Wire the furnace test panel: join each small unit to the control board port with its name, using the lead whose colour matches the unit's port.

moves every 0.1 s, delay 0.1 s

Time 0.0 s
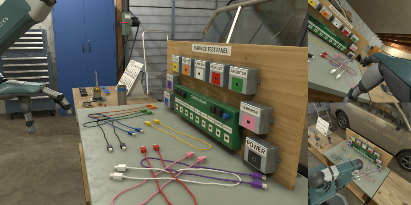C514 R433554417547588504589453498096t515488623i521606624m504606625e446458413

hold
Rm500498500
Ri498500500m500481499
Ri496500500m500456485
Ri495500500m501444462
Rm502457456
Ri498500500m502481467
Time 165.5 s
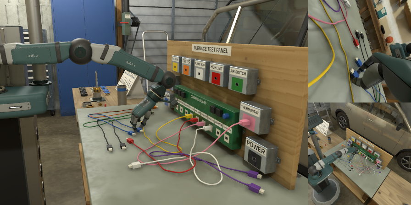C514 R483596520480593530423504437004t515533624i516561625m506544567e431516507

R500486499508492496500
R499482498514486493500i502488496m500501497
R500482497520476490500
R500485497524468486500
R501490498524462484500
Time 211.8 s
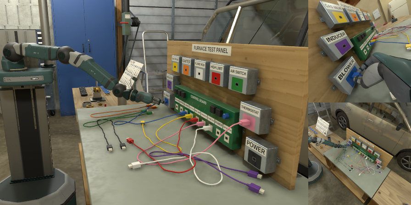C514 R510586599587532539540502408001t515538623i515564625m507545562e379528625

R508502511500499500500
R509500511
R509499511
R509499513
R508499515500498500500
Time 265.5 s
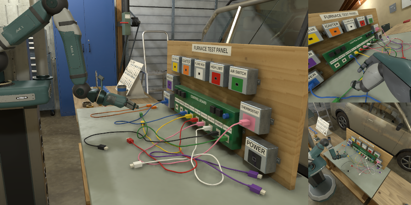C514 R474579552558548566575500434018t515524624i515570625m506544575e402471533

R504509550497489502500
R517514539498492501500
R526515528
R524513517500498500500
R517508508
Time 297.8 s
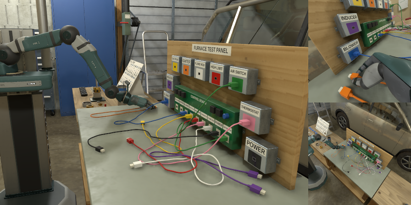C514 R497597610565551556565500424005t516532624i516560626m506544566e392501602

R493493498m500500497
R486490496500501500500
R474486491
R462481488500502500500m500501499
R453476486500503500500t501510497
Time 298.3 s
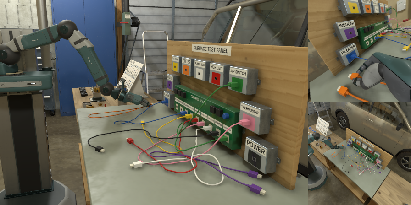C514 R487591606567551554563499423005t516532624i516560626m506544563e388490600

R448473484500503500500t501512497i502489496m500501499
R449471482500504500500t501514496i502487495
R455470480500505500500t501515496i502485495
R470468474501506500500t502517495i503483494
R485466468501507499500t502519494i503482494
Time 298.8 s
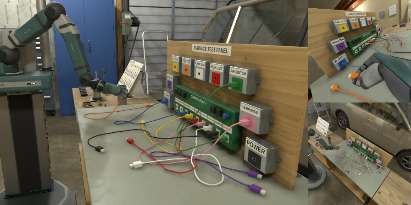C514 R463576595571551549557500418005t516533624i516560626m506545563e375470596

R499464460501508499500i503481493
R509463456501508499500t501513496i501487495
R514465458501508499500t501508498i501491497
R513470462501507499500
R509478471500505499500
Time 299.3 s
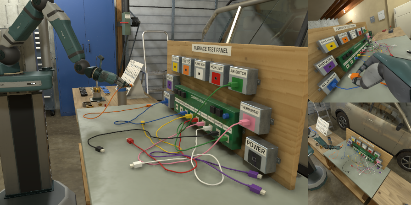C514 R467558574578548540545500411005t516532624i515561626m506545562e365461590

R506485480500503499500
R503493490
R501497496500501500500
hold
hold
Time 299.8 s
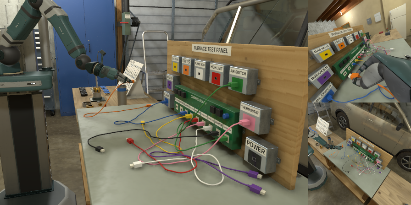C514 R469554569579548537542500409005t516532624i515561626m506545562e364460589

hold
B504500500
B508500499
B507500499
hold
hold
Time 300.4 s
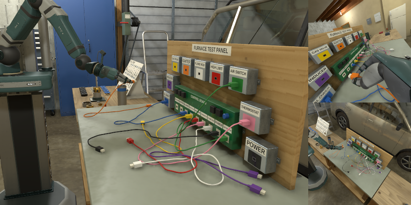C514 R470554566579548537542500409005t516532624i515561626m506545562e364460586

hold
hold
hold
hold
R501505494500501500500
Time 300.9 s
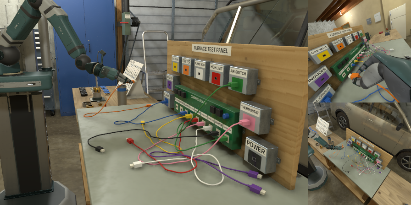C514 R470554567579548537542500409005t516532624i515560626m506545562e364460586

R504512485500502500500
R507521474501504499500
R510529465501506499500
R513536457501507499500t502510497
R517537455501507498500
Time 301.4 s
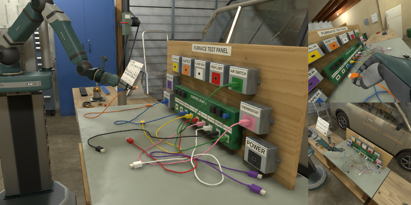C514 R474564555582547532536501407005t516532624i515561626m506545562e373471579

R524532464t502511496i502488496
R532525476500502499500t501513496i502486495
R544515492500499499500t502515496i503485495
R552508505500497499500t502517495i503483494
R552505511500496500500t502518494i503482493
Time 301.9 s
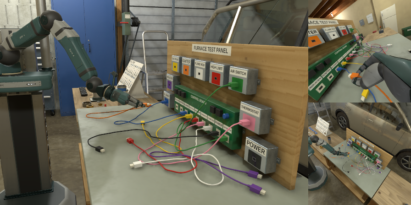C514 R491577543584545530533501406005t517533624i516560625m506545562e384490574

R547505511500496500500i503481493
R538507509500497500500
R530510506500498500500
R524511504
R520510502500499500500
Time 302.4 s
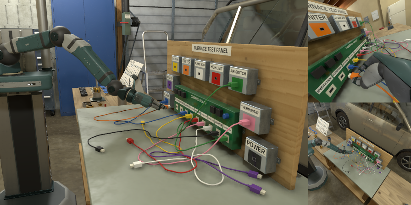C514 R512582548582545535538501408004t517533624i517560626m506545562e391507576

R513507501
R507504500t501515495i501484494
R503502500t501509497i501489496
R502501500499500499500t501508498i501491497
R501500500
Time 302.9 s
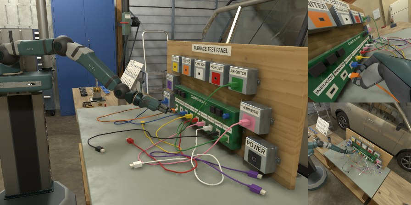C514 R518585548582545536539501408005t517532624i516560625m506545562e392514577

R500500500500500500500
hold
R500500500
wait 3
R503499501499500500500
R506499501499499500500
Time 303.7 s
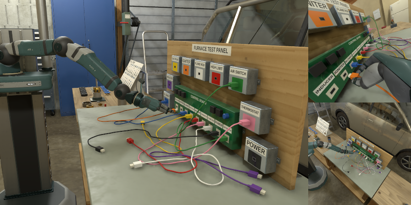C514 R518585548582545536539501408006t517532625i516560625m506545562e392515577

R509500502499499500500
R509500502499499500500
R507500502499499500500
R504499502
R503500501
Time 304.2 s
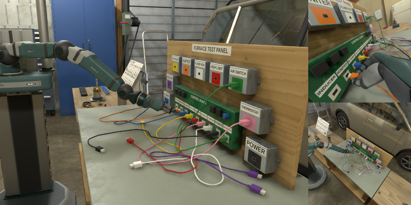C514 R522585549581546536541499409006t517532625i516560625m506545562e393520577

R504500501
R504500501
R503499501
hold
hold
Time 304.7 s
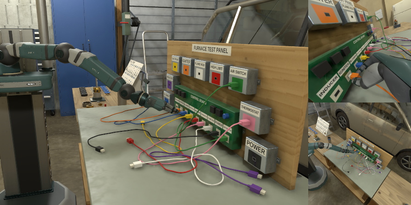C514 R524585550581546536541499409006t517532625i516560625m506545562e393522578

R502500501
R503499502500500499500t500511497i501490497
R503499502t501513496i502488496
R503499502t502515495i502486495
R504500502t503517495i503485495
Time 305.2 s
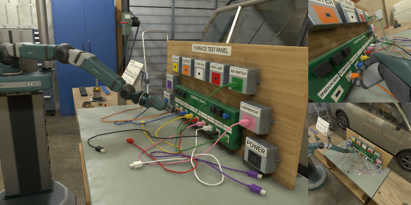C514 R524584550581545537541499409005t516532624i516560625m506545562e393523578

R504500502499499500500t503518494i503483494
R503500503i503482494
R503499504t503518494i503482493
hold
R503500504
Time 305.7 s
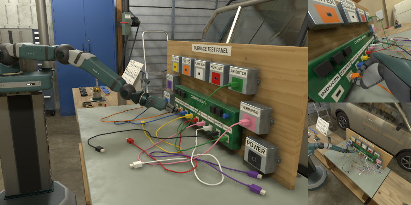C514 R524584551581545537542498409004t516533624i516560626m506545562e393523578

R502500505
hold
R503500505
hold
hold
R502499506500499500500t504528488i504470486m500500501
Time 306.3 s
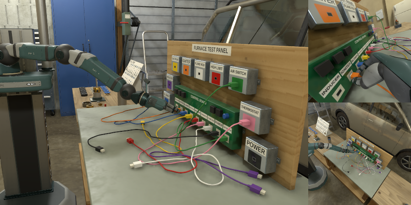C514 R524585551581545537542499409004t516533624i517561626m506545562e393523578

R502499508t506540478i508459475
Rt506541477i508458474
R502500507
R503500508
R504501509m500500499
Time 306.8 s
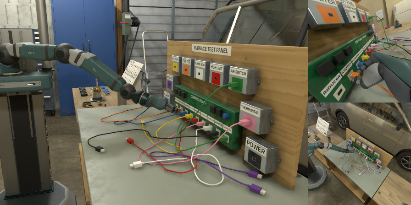C514 R524584551581545537542499409003t517535624i515561625m506545563e393523578

R505501510
R506501511
R507501512500498500500
R508501512t504539478
R508501512
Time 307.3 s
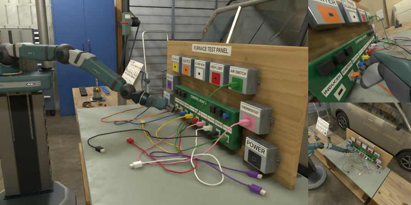C514 R525584552581545537542499409002t517536623i515562626m506545562e393524579

R509501514
R510501514
R511502514
R510502514
R510503515500498500500
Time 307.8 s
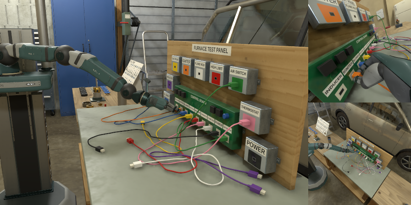C514 R526584553581545538543499410001t515538623i515564626m506545562e393526579

R508504512
R509504509
R509502509
R509501510
R509501513
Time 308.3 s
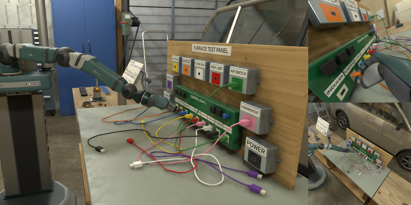C514 R526584553581545538543499410001t515538623i515564626m506545562e393527579

R509501515
R509502515
R509504514
R507503510
R504502507500499500500
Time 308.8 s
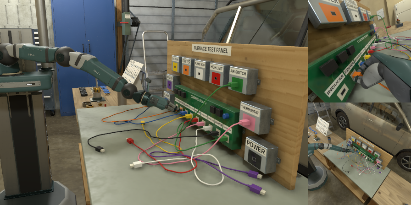C514 R526584553581545538543499410001t515539623i515565626m506545562e393527579

R501502504
R499501502500500500500
hold
R500501503
R500501502
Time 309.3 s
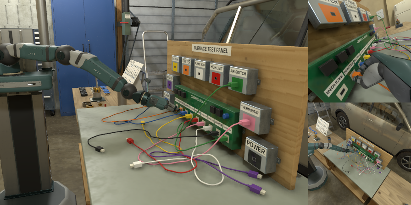C514 R526584552581545537543498410001t516538623i515564626m506545562e393524579

hold
R500501502500500501500t503529485i507463483
Rt501511496i502487496
R500500502t500499500i500501500
R498498502t500498500i500504500
R496496501t500496500i500505500
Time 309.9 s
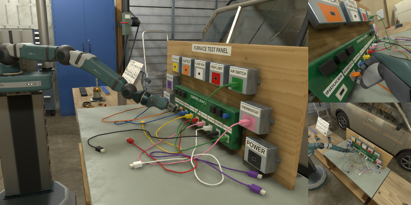C514 R525584552581546537543499410005t516536623i515567626m506545562e393524579

R490490500t499490500i500505499m500499505
R483485500t499489501i500505499m500499506
R473483498500501500500i500502500m500500506
R463485495500502500500i500499500m500500506
R453488491500503500500m500500506
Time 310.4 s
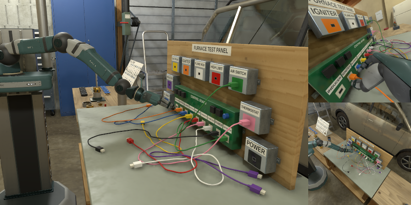C514 R514578551582545536541499409018t515525624i515572625m506544569e390504578

R446492488500504500500m500500502
R443497485500505500500m500500502
R443499485499505501500m500500502
R447500489494502504500m500500502
R453499495488498507500
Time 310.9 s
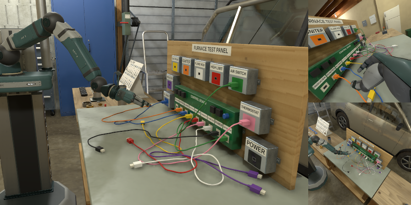C514 R485576544583548528534496406018t515524624i515570625m506544574e381484574

R462498504479492511500
R471498513471486516500
R478498521464481519500
R481498525461477520500
R484499525463477519500
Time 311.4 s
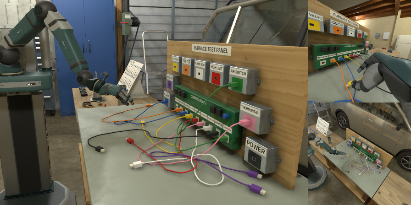C514 R469576550560579512562463431018t515524624i515570625m506544574e373472578

R486499523468479516500
R490500518477484512500
R494500512485489508500
R497500506492494504500
hold
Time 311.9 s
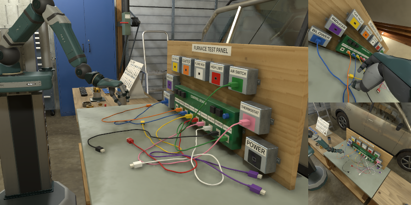C514 R463576556543590492583457465018t515524624i515570625m506544574e370467582

hold
hold
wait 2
B503500500
B508500500
B515500500
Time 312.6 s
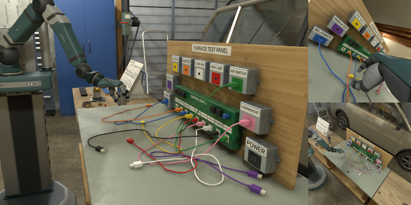C514 R463576556543590492583457466018t515524624i515570625m506544574e371467581

B522500500
B528500500
B533500499
B539500499
B545500499
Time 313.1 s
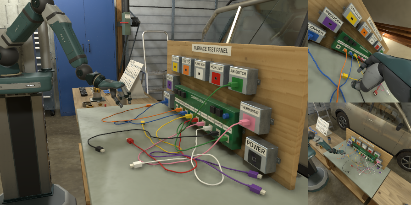C514 R468576543543590492583457465018t515524624i515570625m506544574e376467566

B550500500
B554500500
B558500500
B562500500
B566500499
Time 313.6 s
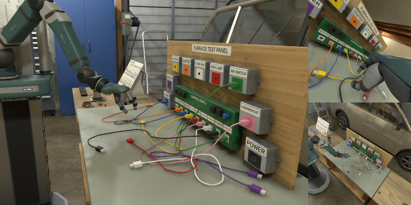C514 R476576516543590492583457465018t515524624i515570625m506544574e385467539

B569500499
B571500499
B574500500
B575500500
B576500500
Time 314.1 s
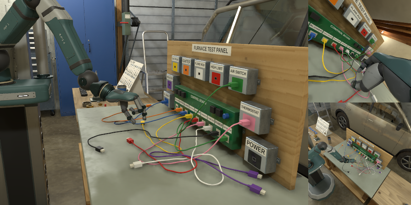C514 R488576481543590491583457465018t515524624i515570625m506544574e396467502

B576500499
B577500499
B575500500
B574500500
B572500500
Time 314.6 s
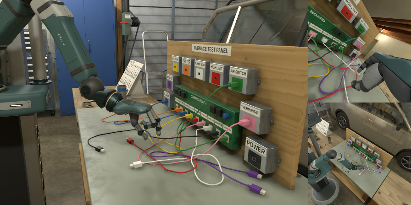C514 R500576442543590492583457465018t515524624i515570625m506544574e408467464

B570500499
B568500499
B565500499
B561500500
B556500500
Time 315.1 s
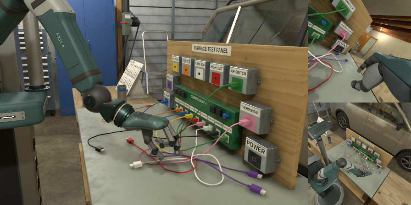C514 R510576411543590491583457465018t515524624i515570625m506544574e417467437

B552500500
B547500500
B542500500
B537500500
B531500500
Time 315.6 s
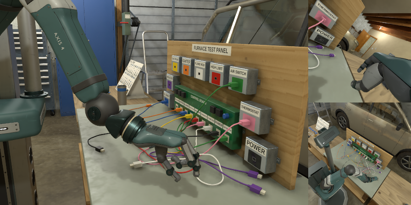C514 R519576383543590491583457465018t515524624i515570625m506544574e427467408

B525500500
B518500499
B512500500
B506500500
hold
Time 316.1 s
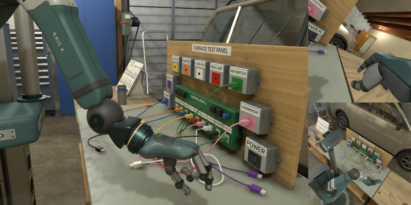C514 R522576373543590491583457465018t515524624i515570625m506544574e429467399

hold
R500500505495496502500
R501501511489491505500
R503502520480484509500
R504504528472477511500
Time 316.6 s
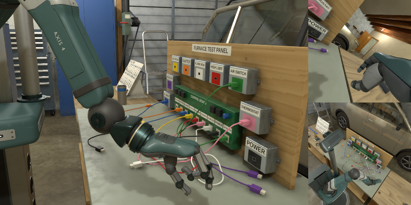C514 R522576376539591485588458477018t515524624i515570625m506544574e429466402

R504505535465471513500
R504506538462468513500
R506506538463468512500
R511507537467470510500
R524508533475475507500
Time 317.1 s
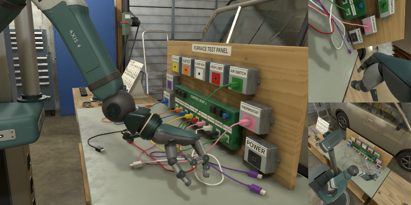C514 R525579393538578450588486546018t515524624i515570625m506544574e432467411

R537507529483482504500
R549507525491488502500
R555507523497493500500
R555506521500496499500
R549505518501497499500
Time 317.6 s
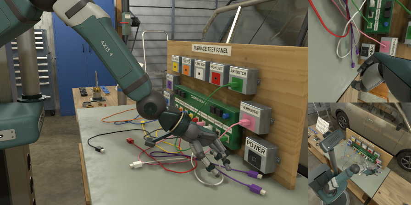C514 R545582404547568444574503567018t515524624i515570625m506544574e441478416

R536503514
R522502509
R511500505
R505500503500500500500
hold
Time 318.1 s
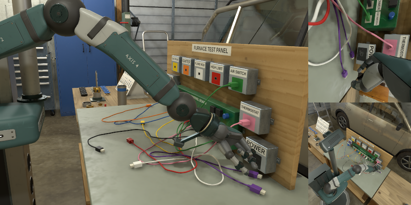C514 R562584410549568446572503569018t515524624i515570625m506544574e448490418

hold
hold
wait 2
R502505498
R504511496501501501500
R506518495502502502500
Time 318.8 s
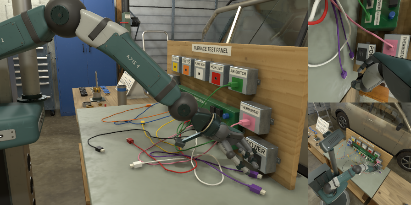C514 R563585410549568446572503569018t515524624i515570625m506544574e449492418

R507522494502502502500
R505521495501502502500
R503517497501501501500
R501511500
R500507500
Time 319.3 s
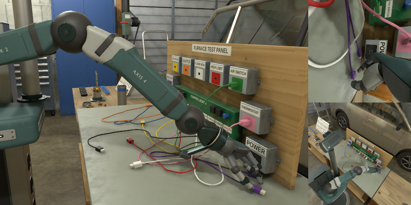C514 R565595408545571447574503567018t515524624i515570625m506544574e452501417

hold
hold
Rt500504500i500496500
hold
Rt500504500i500495500
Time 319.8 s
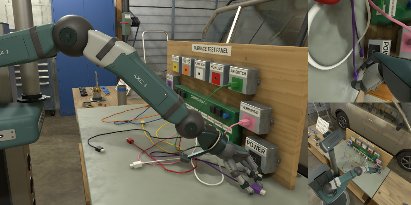C514 R565596408545571447574503567016t515526624i515569625m506544574e452502417

Rt500504500i500495500
Ri500495500
Rt500503500i500495500
Rt500503500i500495500
Rt500504500i500495500
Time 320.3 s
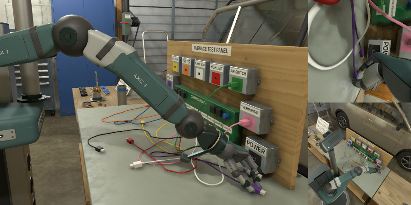C514 R565596408545571447574503567008t515530624i515563625m506544574e452502417

Rt500502499i500496499
Rt501508498i502492497m500500498
Rt501513496i502487495m500500497
Rt501514496m500500497
Rt501515496i502487496m500500497
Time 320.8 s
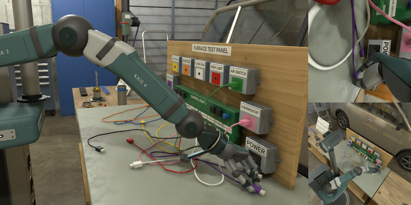C514 R565596408545571447574503567005t515531624i516560625m507544572e452502417

Rm500500497
Rt501514496m500500497
Ri502486495m500500497
hold
Rt501513496m500500497
